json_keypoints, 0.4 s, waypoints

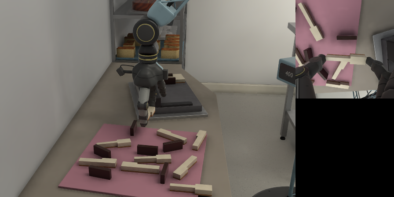R 679 -152 93, -1 -2 -100, -58 -81 2, 105, tips 0 -62 176, 30 126 155, 0 66 179, -30 126 155. Base. Camera 1117 880 610, -36 -85 -39, -92 39 0
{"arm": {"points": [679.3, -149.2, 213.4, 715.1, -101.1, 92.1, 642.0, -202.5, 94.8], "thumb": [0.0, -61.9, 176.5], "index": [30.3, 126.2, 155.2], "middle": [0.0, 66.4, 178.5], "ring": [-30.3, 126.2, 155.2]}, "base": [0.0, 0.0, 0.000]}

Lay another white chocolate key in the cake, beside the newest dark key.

{"arm": {"points": [617.4, -224.8, 243.0, 659.5, -193.3, 121.8, 572.3, -261.0, 124.3], "thumb": [0.0, -55.2, 176.7], "index": [30.3, 126.3, 155.1], "middle": [0.0, 57.3, 178.6], "ring": [-30.3, 126.3, 155.0]}, "base": [0.0, 0.0, -0.001]}
